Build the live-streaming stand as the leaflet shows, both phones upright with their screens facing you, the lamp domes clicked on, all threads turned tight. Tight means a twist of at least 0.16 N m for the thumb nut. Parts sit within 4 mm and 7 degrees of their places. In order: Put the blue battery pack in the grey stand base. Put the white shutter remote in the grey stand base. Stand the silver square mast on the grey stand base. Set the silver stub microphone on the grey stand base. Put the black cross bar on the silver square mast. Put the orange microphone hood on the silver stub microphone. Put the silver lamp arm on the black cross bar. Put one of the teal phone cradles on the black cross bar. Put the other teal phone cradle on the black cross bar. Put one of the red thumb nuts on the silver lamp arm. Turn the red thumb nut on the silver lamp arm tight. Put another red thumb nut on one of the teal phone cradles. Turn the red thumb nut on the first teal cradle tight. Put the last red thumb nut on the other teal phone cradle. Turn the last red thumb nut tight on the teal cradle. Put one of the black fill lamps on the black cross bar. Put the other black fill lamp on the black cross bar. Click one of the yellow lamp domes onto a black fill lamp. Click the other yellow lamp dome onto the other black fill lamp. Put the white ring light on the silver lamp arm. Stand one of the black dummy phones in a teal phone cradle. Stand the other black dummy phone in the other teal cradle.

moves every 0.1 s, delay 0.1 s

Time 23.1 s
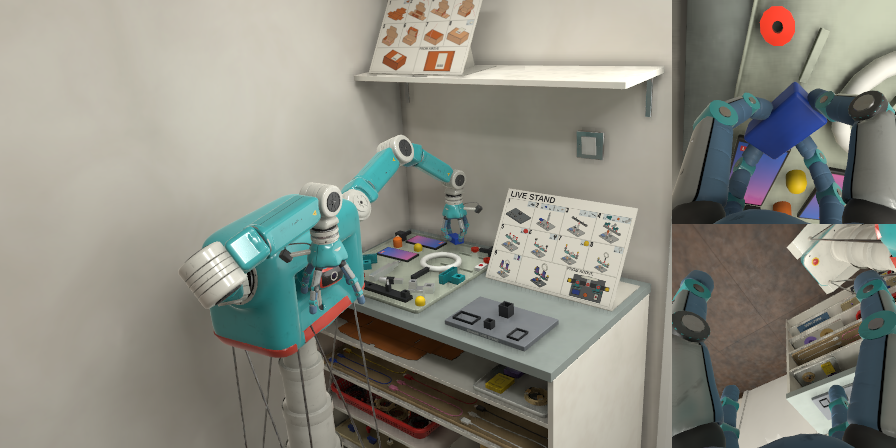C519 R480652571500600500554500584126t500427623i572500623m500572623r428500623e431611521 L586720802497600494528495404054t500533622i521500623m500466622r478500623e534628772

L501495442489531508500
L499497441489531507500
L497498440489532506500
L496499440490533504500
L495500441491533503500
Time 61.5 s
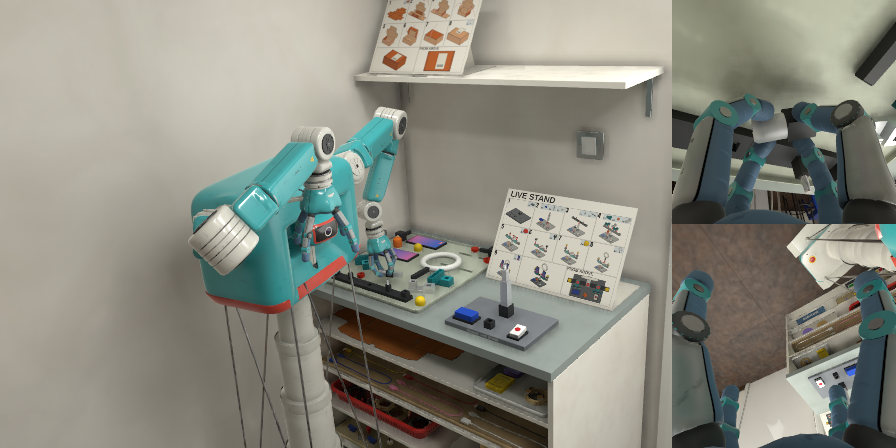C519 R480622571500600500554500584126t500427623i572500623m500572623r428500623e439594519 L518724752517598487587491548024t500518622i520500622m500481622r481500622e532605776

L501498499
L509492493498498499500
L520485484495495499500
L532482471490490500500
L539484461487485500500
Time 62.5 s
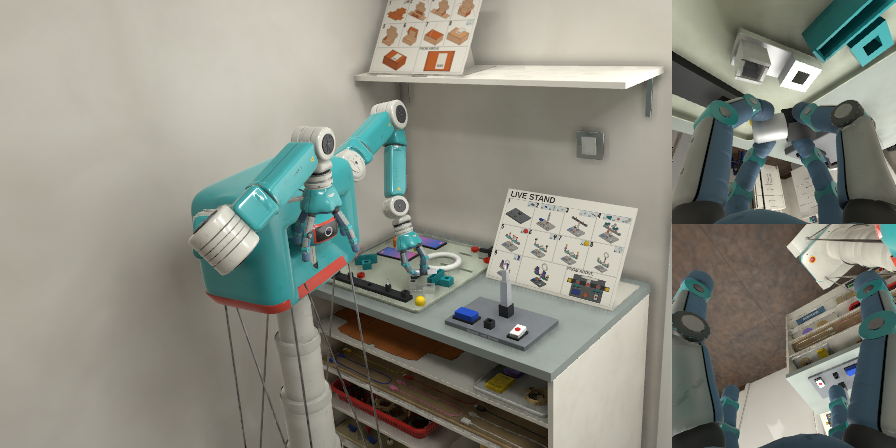C519 R480622571500600500554500584126t500427623i572500623m500572623r428500623e439594519 L544714725525590465562513577024t500518622i520500622m500481622r481500622e533600774

L529495452480474505500
L527495453478474506500e521523489
L525495454477474507500
L523495454476474509500
L521496455474473510500
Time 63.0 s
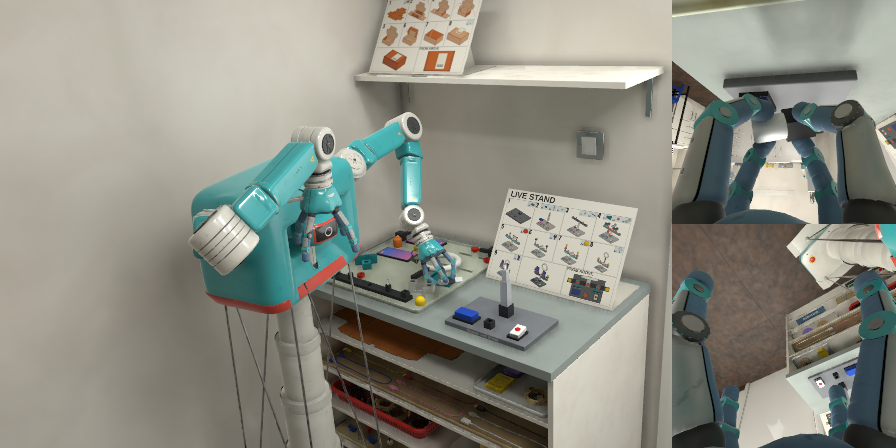C519 R480622571500600500554500584126t500427623i572500623m500572623r428500623e439594519 L561711699538576447519550585024t500518622i520500622m500481622r481500622e543612769

L519495456473473512500
L517495458471473513500
L516494460469474514500
L515493463468475515500e505537487
L513492467467476516500e503535487
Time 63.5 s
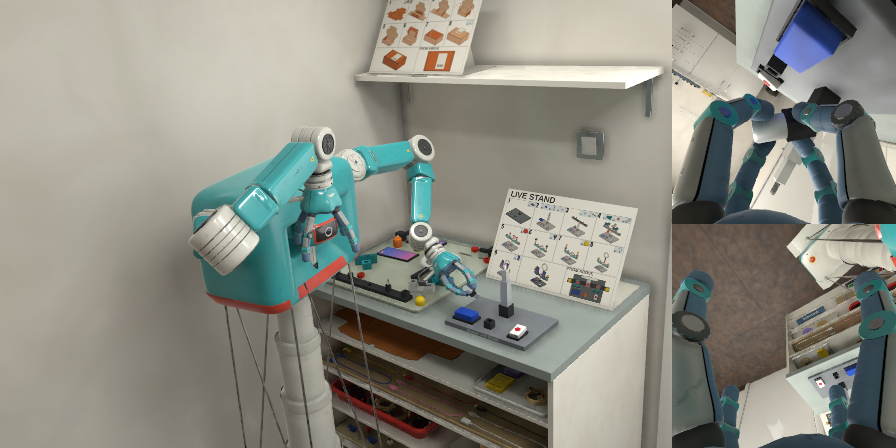C519 R480622571500600500554500584126t500427623i572500623m500572623r428500623e439594519 L572709675553554435469584544024t500518622i520500622m500481622r481500622e550631763

L512492470466478516500
L510494475467481516500
L508495481470484514500
L505500488478488510500e493526493
L503505494485493507500
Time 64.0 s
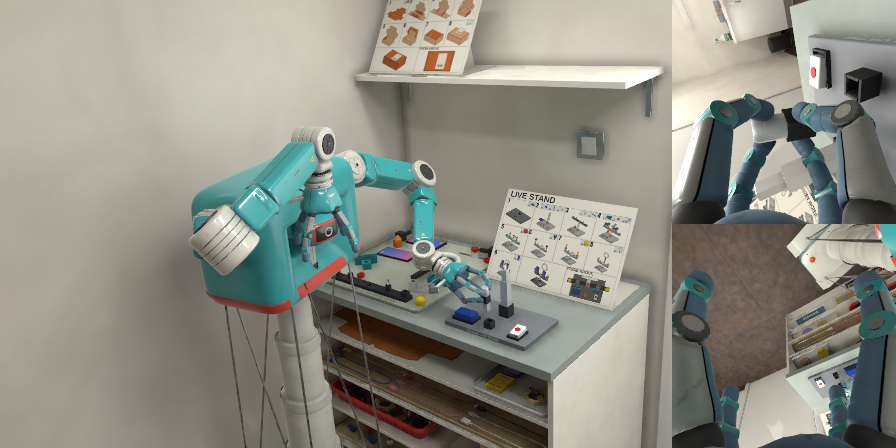C519 R480622571500600500554500584126t500427623i572500623m500572623r428500623e439594519 L579705660567530432440576475024t500518622i520500622m500481622r481500622e548650757

L501504497492497503500
hold
L499499501500500500500
hold
hold
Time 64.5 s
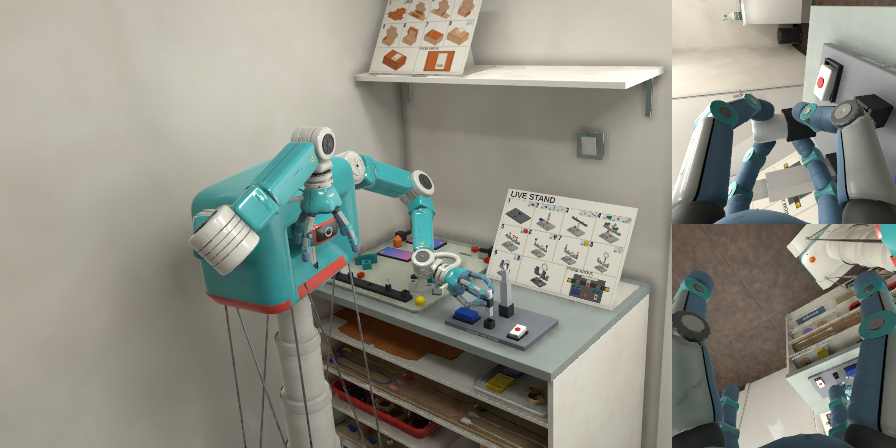C519 R480622571500600500554500584126t500427623i572500623m500572623r428500623e439594519 L580707658570525433438568460024t500518622i520500622m500481622r481500622e547655756

hold
L500501500
L500503499
L499505500500499501500
L499505500
L499505500500500500500
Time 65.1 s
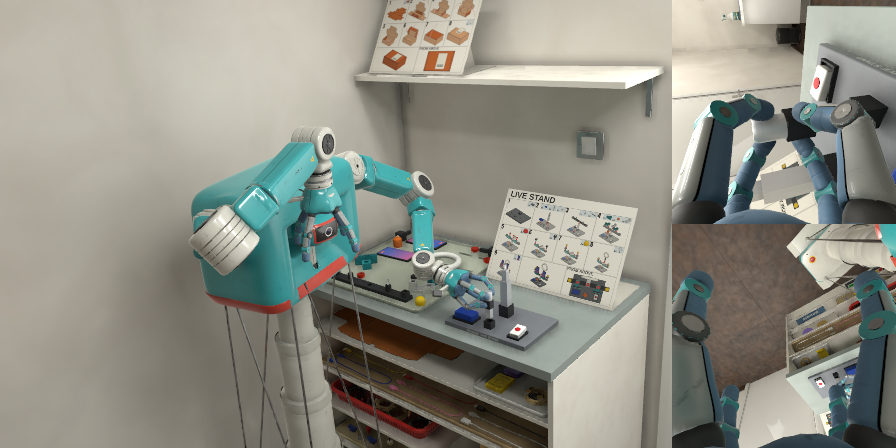C519 R480622571500600500554500584126t500427623i572500623m500572623r428500623e439594519 L580708658570525433438567460024t500518622i520500622m500481622r481500622e546656755

L499505500
L500507500
L500507500
L499508501
L499507500
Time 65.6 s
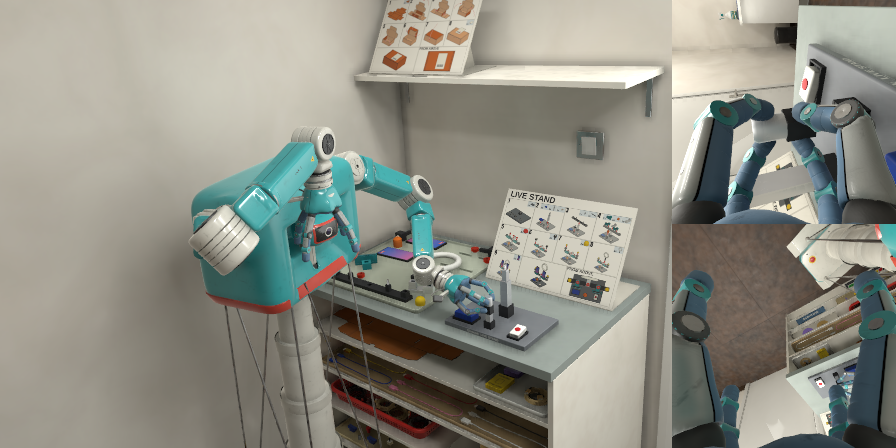C519 R480622571500600500554500584126t500427623i572500623m500572623r428500623e439594519 L581712658570525433438567460024t500518622i520500622m500481622r481500622e545659754

L500506500
L500504500
hold
hold
L499499501
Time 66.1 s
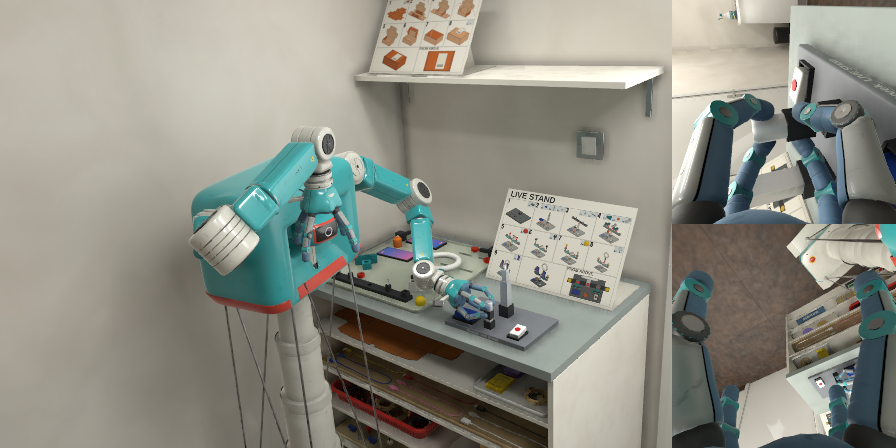C519 R480622571500600500554500584126t500427623i572500623m500572623r428500623e439594519 L580716658570525433438567460024t500518622i520500622m500481622r481500622e544661754

hold
Lt500485492i478500489m500522489r522500488
Lt500495498i492500497m500508497r508500497
Lt500501500i501500500m500499500r499500500
L499498501t500502500i502500500m500498500r498500500
L498498502t500503500i502500500m500498500r497500500
L496498503t500503500i503500500m500497500r497500500e501497501
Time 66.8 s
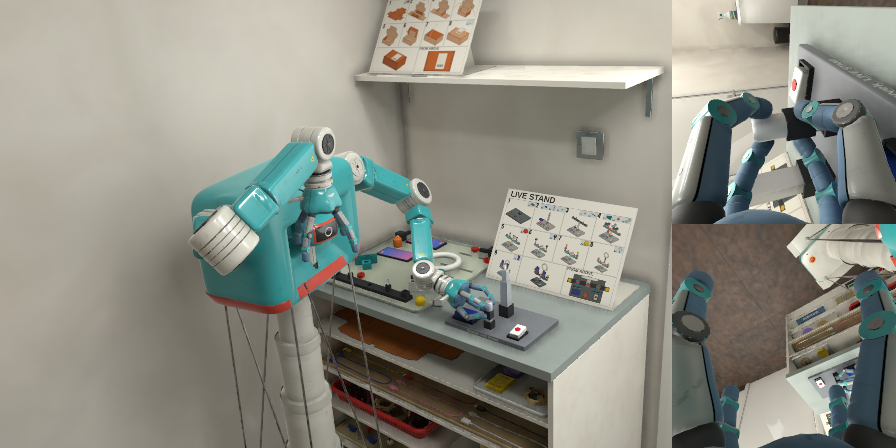C519 R480622571500600500554500584126t500427623i572500623m500572623r428500623e439594519 L580716658570525433438567460029t500521623i522500623m500478623r479500623e544661754

L494497506t500513500i513500500m500487500r487500500
L490495509t500521500i524500499m500476499r478500499
L487494513i519500500m500481500r481500500
L484492516t500510500i511500500m500489500
L481492518i503500500r496500500
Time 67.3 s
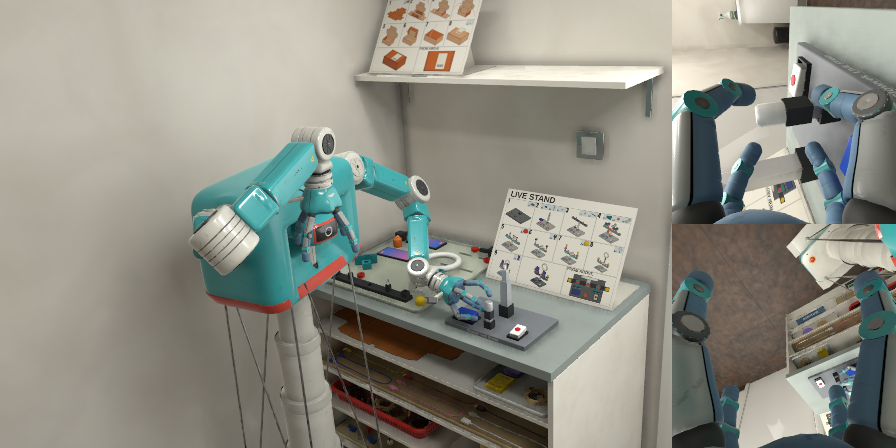C519 R480622571500600500554500584126t500427623i572500623m500572623r428500623e439594519 L576714662570525434438567460067t500540623i541500623m500459623r461500623e543659757

L484493516
L486493513501500499500e497492509
L479489514507503494500e498489509
L469484519514506488500e495485514
L462484527520508482500e491482518
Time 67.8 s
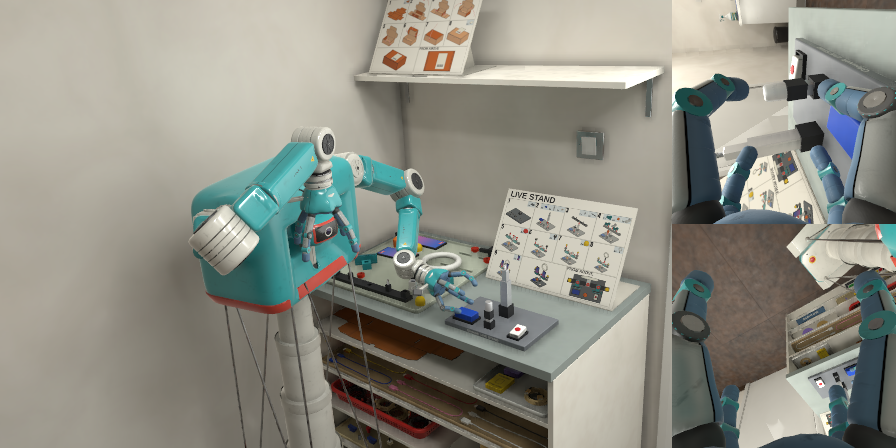C519 R480623571499600500554500584126t500427623i572500623m500572623r428500623e439594519 L566710670570526434440571464073t500543623i544500623m500456623r457500623e540654764

L460487533524510478500e490480518
L462491536527511478500
L464494538529511478500
L465497540530513478500
L467499542530514479500
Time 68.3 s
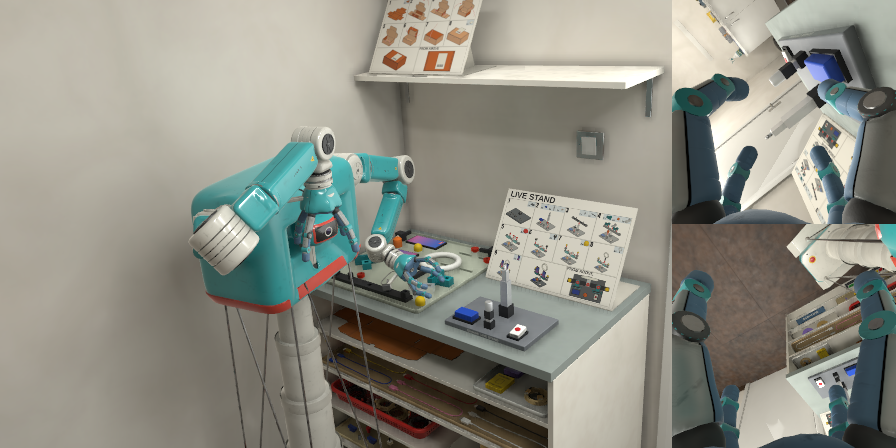C519 R480622571500600500554500584126t500427623i572500623m500572623r428500623e439594519 L546705688569532435469594513073t500543623i544500623m500456623r457500623e534642774

L469501543530514481500
L469502543530515482500
L470504543531517483500
L472505542532518484500
L474506541532520486500
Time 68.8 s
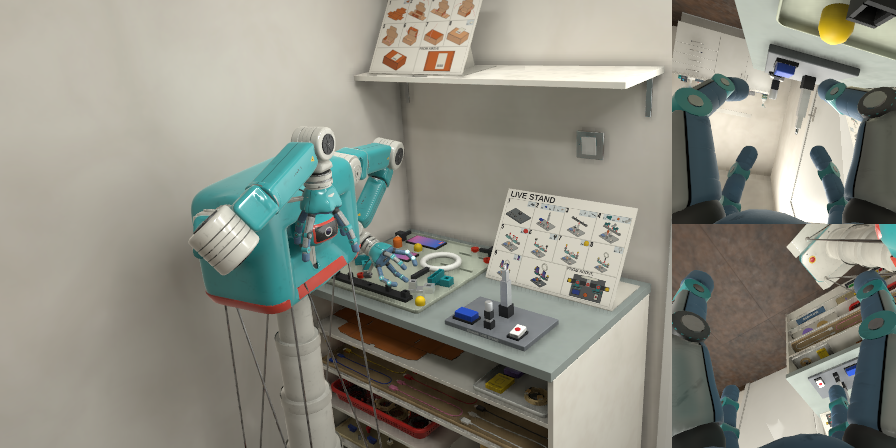C519 R480622571500600500554500584126t500427623i572500623m500572623r428500623e439594519 L528706710564546438512573567073t500543623i544500623m500456623r457500623e528629780

L475507540532522488500
L477508537532523490500
L478508535532524492500
L480508532532526494500
L483509529531527497500
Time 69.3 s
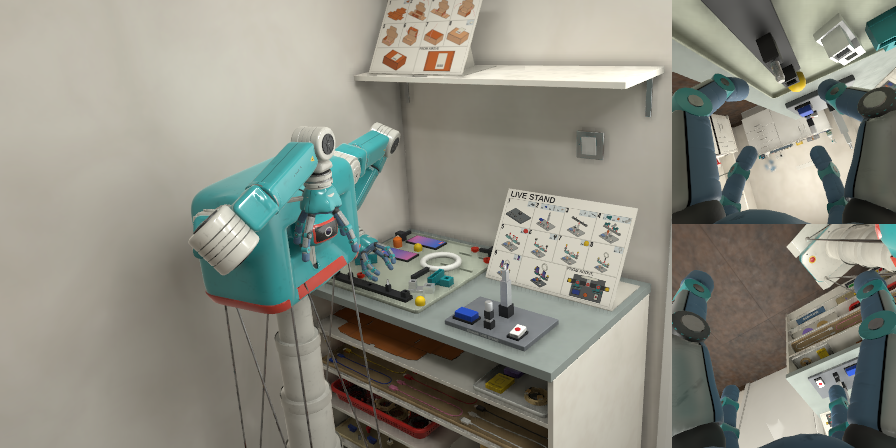C519 R480622571500600500554500584126t500427623i572500623m500572623r428500623e439594519 L514712731552569450555518582073t500543623i544500623m500456623r457500623e526618782

L485509524529527500500
L488509519526527503500
L490508515524526505500
L492508512523525507500
L494508508520523509500
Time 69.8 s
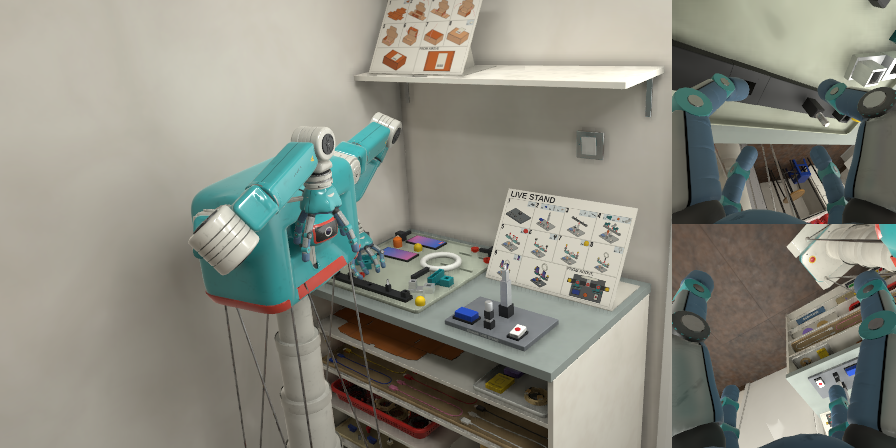C519 R480622571500600500554500584126t500427623i572500623m500572623r428500623e439594519 L506718744529591471588486544073t500543623i544500623m500456623r457500623e528610780

L496508504517521510500
L498508501514518509500
L499508499512515509500
L499508499509511508500
L499507499506507505500
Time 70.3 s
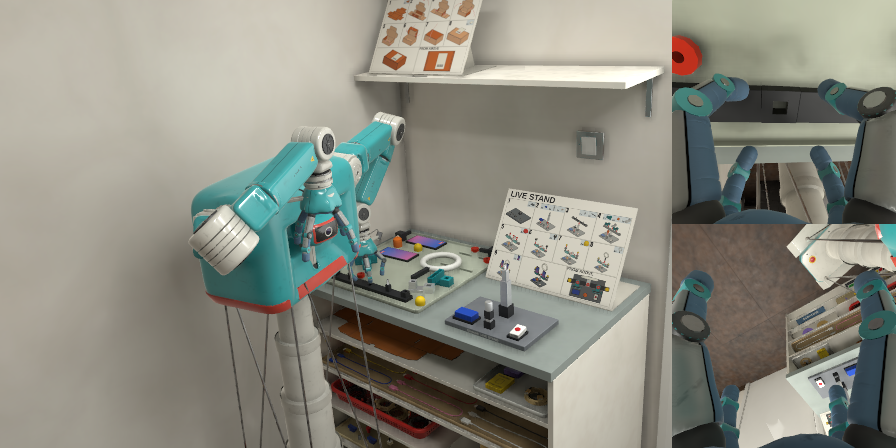C519 R480622571500600500554500584126t500427623i572500623m500572623r428500623e439594519 L503723746506600494600495506073t500543623i544500623m500456623r457500623e531610778

L499504500503503503500
hold
hold
L500501501
L501504501e504506498
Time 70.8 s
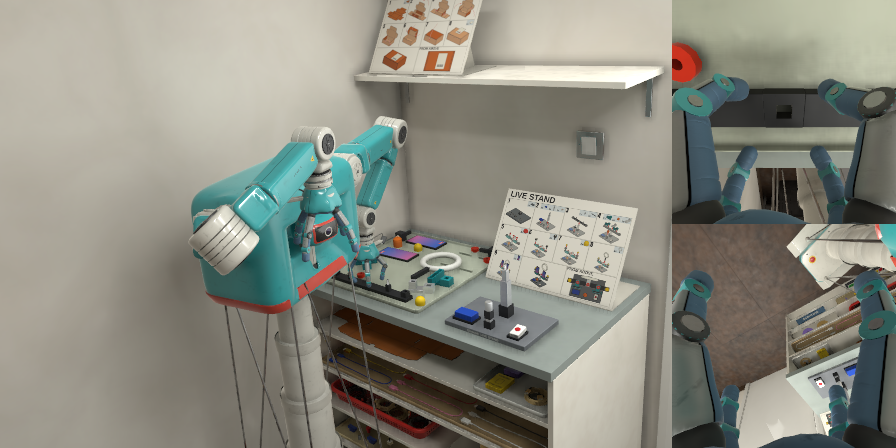C519 R480622571500600500554500584126t500427623i572500623m500572623r428500623e439594519 L503725746500600499600500499073t500543623i544500623m500456623r457500623e532613778

L501509500
L500512500
L499510500
L500507500
hold
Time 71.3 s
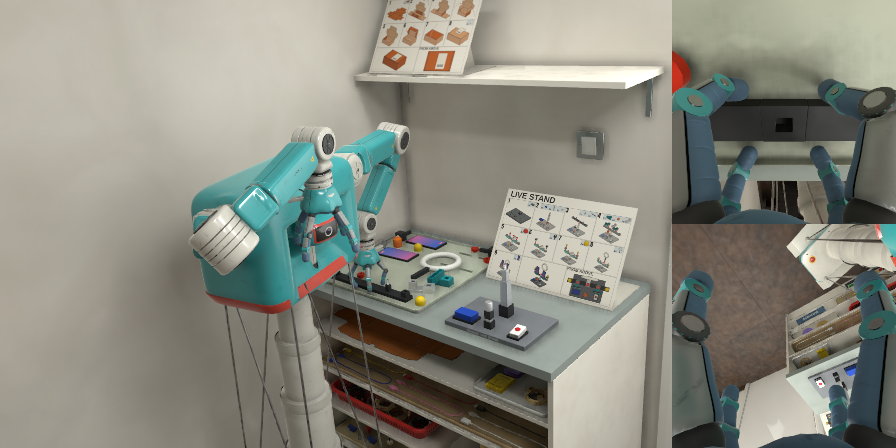C519 R480622571500600500554500584126t500427623i572500623m500572623r428500623e439594519 L503730746500600499600500499073t500543623i544500623m500456623r457500623e533618777

hold
hold
Lt500495500i495500500m500505500r505500500
hold
Lt500495500i495500500m500505500
Lt500495500i495500500m500505500r505500500
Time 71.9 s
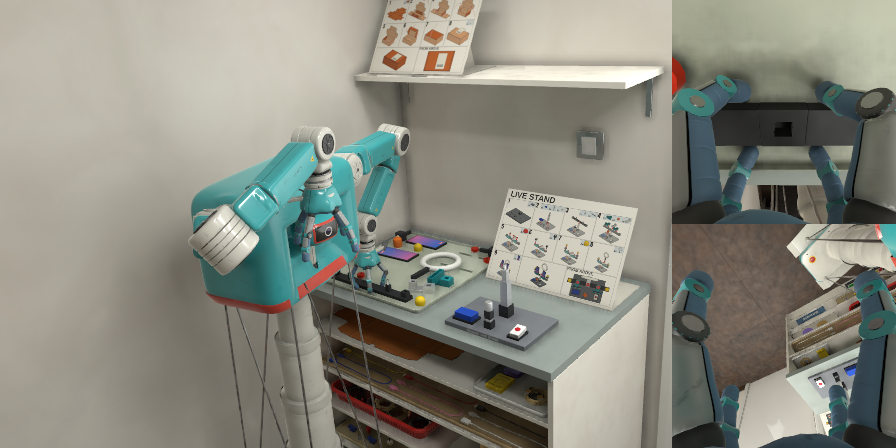C519 R480622571500600500554500584126t500427623i572500623m500572623r428500623e439594519 L503731746500600499600500499067t500540623i541500623m500459623r460500623e534619777

Lt500495500i495500500m500505500r505500500
Lt500495500i495500500m500505500
Lt500495500i496500500m500505500r505500500
Lt500495500i496500500m500505500r504500500
Lt500501500i496500500m500502500r499500500
Lt500501500i496500500m500499500r499500500
Lt500492498i492500498m500510498r510500498
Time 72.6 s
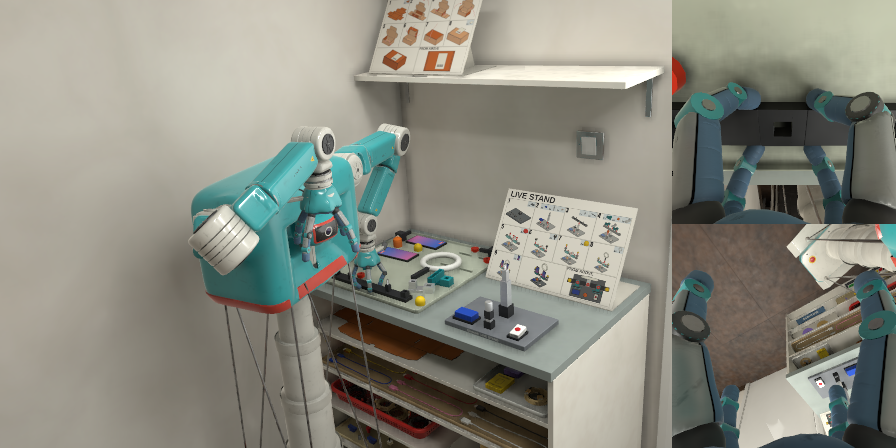C519 R480622571500600500554500584126t500427623i572500623m500572623r428500623e439594519 L503731746500600499600500499054t500533623i533500623m500466623r465500623e534619777

Lt500478492i474500489m500529488r529500489
Lt500469484i460500476m500542475r542500476
L499499500t500468481i458500472m500544471r543500472
L499497500t500469482i459500473m500542472r542500473
L499493500t500469483m500542473
L500488500t500470483
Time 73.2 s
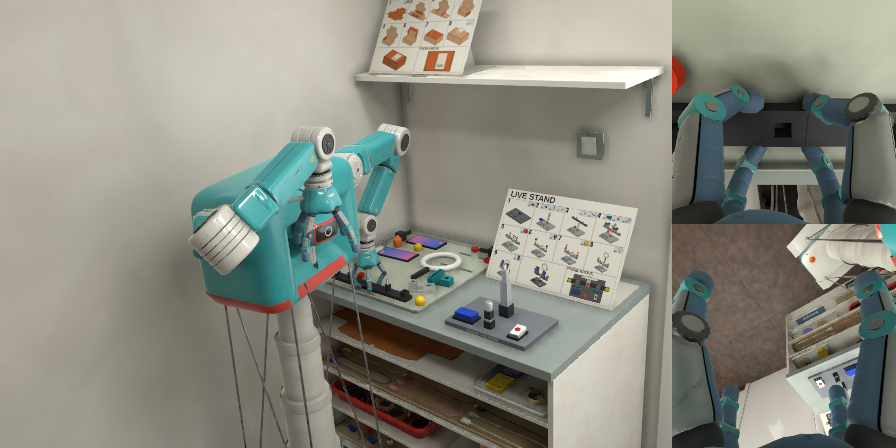C519 R480622571500600500554500584126t500427623i572500623m500572623r428500623e439594519 L503731746500600499600500499046t500529622i530500622m500469622r469500622e533619777

L500483500
L502480499496502501500
L507480495490506503500
L515480491484510505500
L523477488481512506500
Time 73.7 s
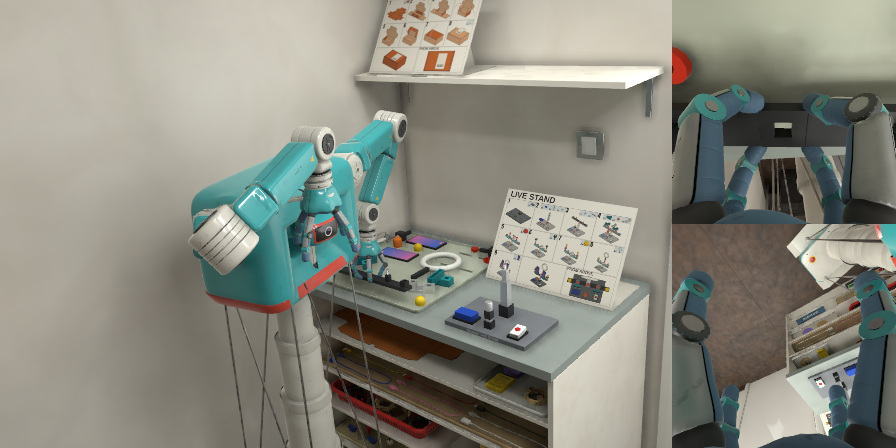C519 R480622571500600500554500584126t500427623i572500623m500572623r428500623e439594519 L505722744497599489600503493046t500529622i530500622m500469622r469500622e532607777

L523477488484512505500
L518482490488510503500
L513487493491508503500
L517485491491509503500
L524480486487513503500e484491504
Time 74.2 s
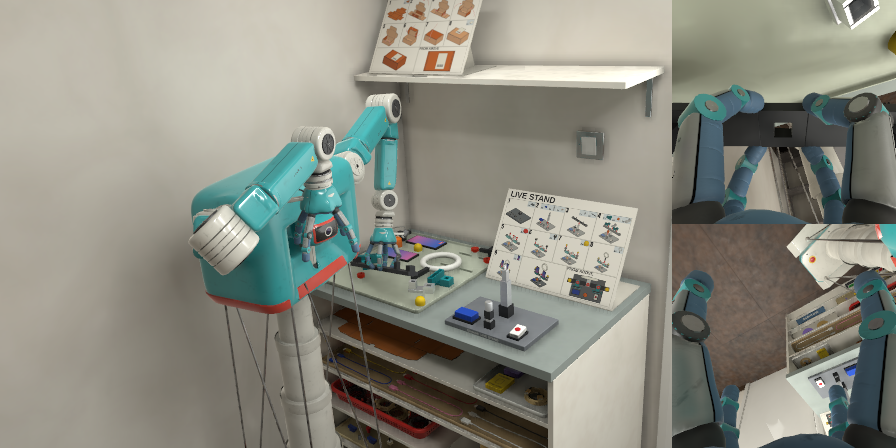C519 R480622571500600500554500584126t500427623i572500623m500572623r428500623e439594519 L515712739485593466596505472046t500529622i530500622m500469622r469500622e528593774

L531476481484518502500
L536474476483521502500
L539473474484524501500
L541474472484527500500
L540475470485529498500
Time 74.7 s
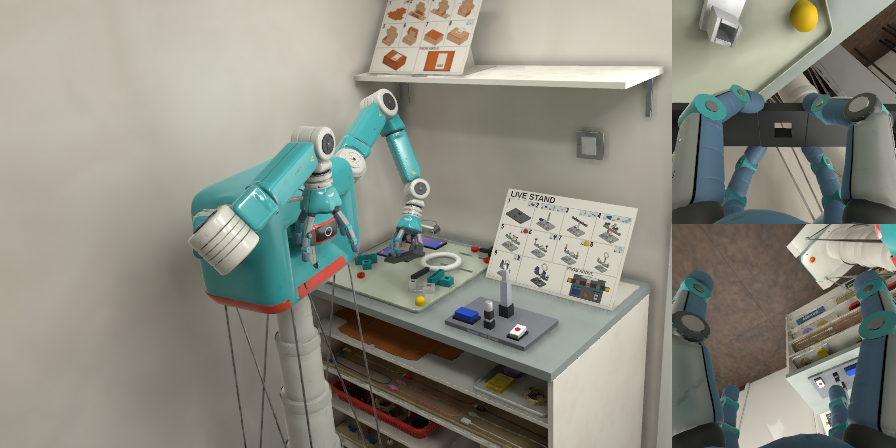C519 R480622571500600500554500584126t500427623i572500623m500572623r428500623e439594519 L534699727467580451578494438046t500529622i530500622m500469622r469500622e525591775

L540477469486530496500
L539478468487531494500
L539480467488532492500
L538482466489534489500
L537483466490534487500
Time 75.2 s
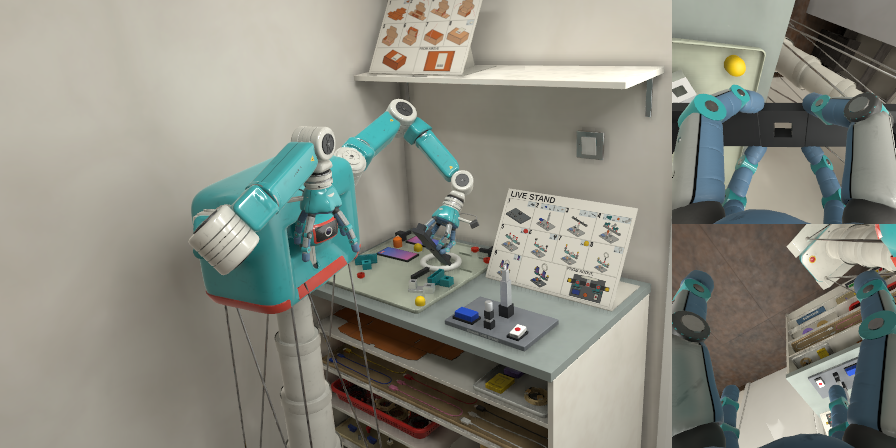C519 R480622571500600500554500584126t500427623i572500623m500572623r428500623e439594519 L556688711447574458528469409046t500529622i530500622m500469622r469500622e539600770

L535485465490534486500e531512473
L533487466491534485500
L532487466492535483500i459499474m501542473r542499473
L530489467493534481500i459499474m501542473r542499473
L529490467493534480500i459499474m501542473r542499473
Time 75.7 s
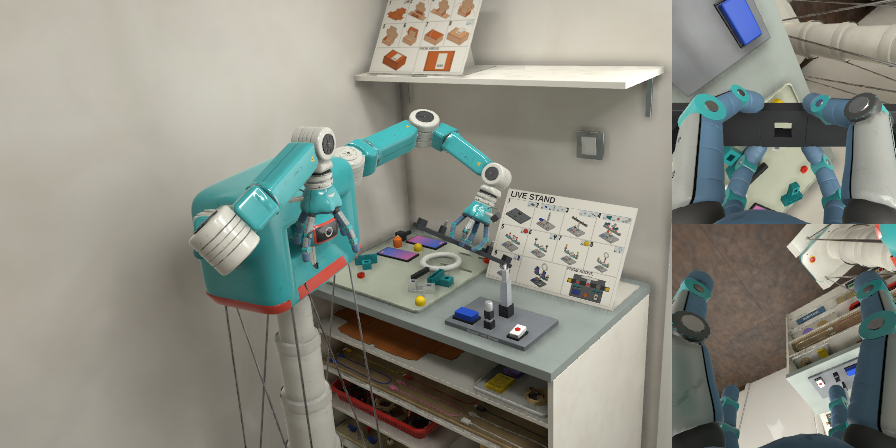C519 R480622571500600500554500584126t500427623i572500623m500572623r428500623e439594519 L575681693451585480457457420046t500529622i530500622m500469622r469500622e556607756

L527490468494535480500i459499474m501542473r542499473
L525492470496534479500i459499474m501542473r542499473
L524493473496534479500i459499474m501542473r542499473
L521496476497533480500t500470484i459499474m501542473r542499473
L518500480498530481500i459499474m501542473r542499473e507498483
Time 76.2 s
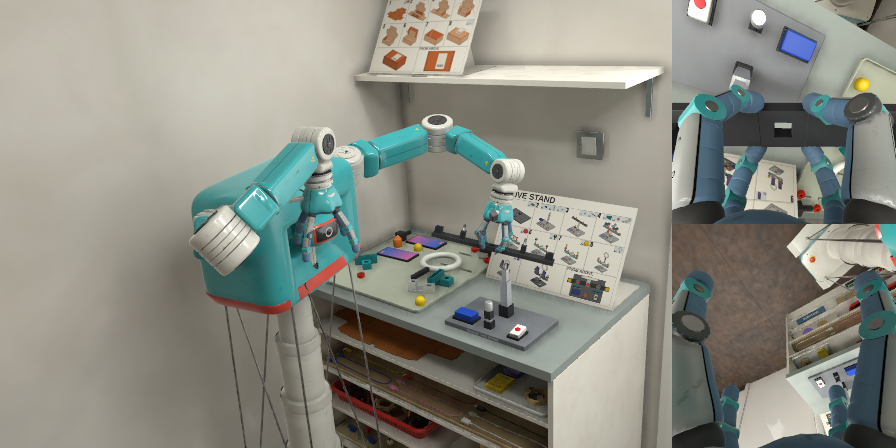C519 R480622571500600500554500584126t500427623i572500623m500572623r428500623e439594519 L590678677480598496407480471046t500529622i530500622m500469622r469500622e565609741

L513506486499524485500i459499474m501542473r542499473
L508512492500516490500i459499474m501542473r542499473
L503513497500508495500i459499474m501542473r542499473
L501506500i459499474m502542473r542499473
Li459499474m502542473r542499473
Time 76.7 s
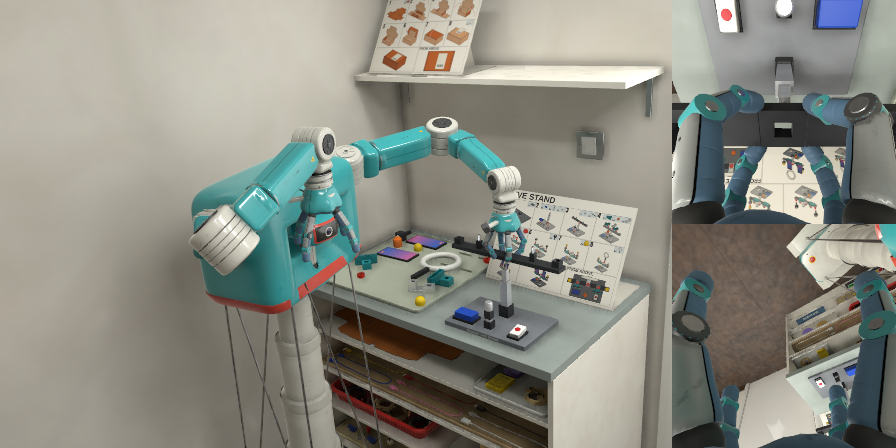C519 R481623571499600500554500584126t500427623i572500623m500572623r428500623e439594519 L596683671499600499400499503046t500529622i530500622m500469622r469500622e567610736

Li459499474m502542473r542499473
Li459499474m502542473r542499473
Li459499474m502542473r542499473
Li459499474m502542473r543499473
L498501501501500499500i459499474m502542473r543499473
L498504501i459499474m502542473r543499473
L498505500500499499500i459499474m502542472r542499472
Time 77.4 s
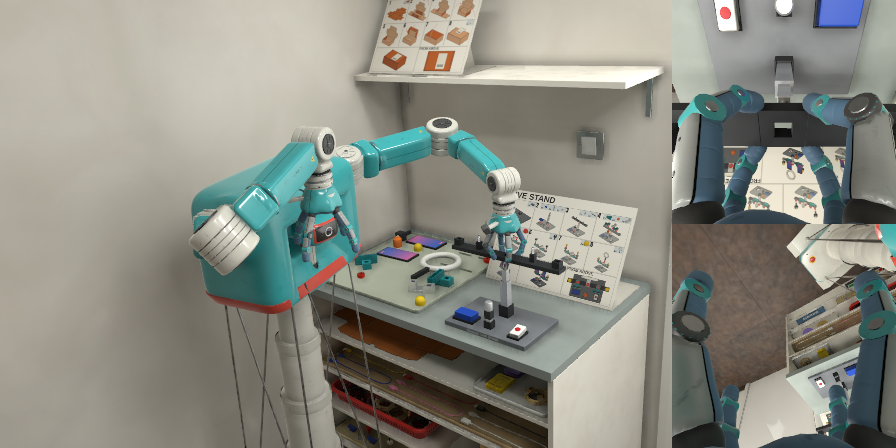C519 R480622571500600500554500584126t500427623i572500623m500572623r428500623e439594519 L596684671500600499400500503046t500529622i530500622m500469622r469500622e567611736

L499505500i459499474m502542472r543499472
L499507501500500500500i459499474m502542472r542499472
L499508501i459499474m502542472r542499472
L499508500i459498474m502542472r542499472
L500507500i459498474m502542472r542498472
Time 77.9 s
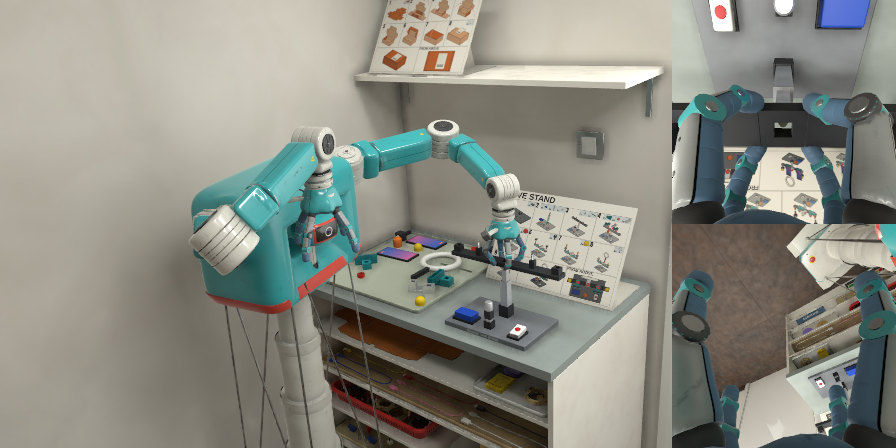C519 R480622571500600500554500584126t500427623i572500623m500572623r428500623e439594519 L596689671500600499400500502046t500529622i530500622m500469622r469500622e568613735

L499504501i459498474m502542472r542498472
L499500501i459498474m502542472r543498472
Li459498474m502542472r543498472
Li459498474m502542472r543498472
L499498500i459498474m502542472r543498472
Li459498474m502542472r543498472
L499499500i459498474m502543472r542498472
L499500500i459498474m502543472r542498472
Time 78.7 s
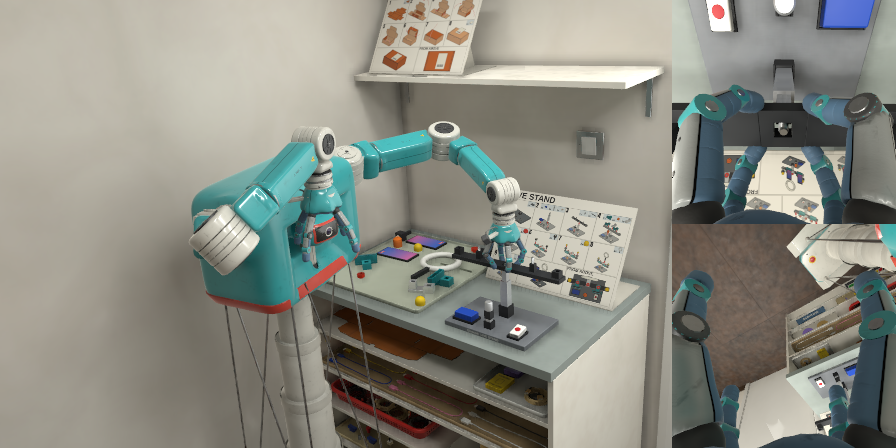C519 R480622571500600500554500584126t500427623i572500623m500572623r428500623e439594519 L596691671500600499400500502046t500529622i530500622m500469622r469500622e568614735

L499501501i459498474m502543472r542498472
Li459498474m502543472r542498472
L499499501i459498474m502543472r542498472
Li459498474m502543472r542498472
L499499500i459498474m502543472r542498472
Li459498474m502543472r542498472
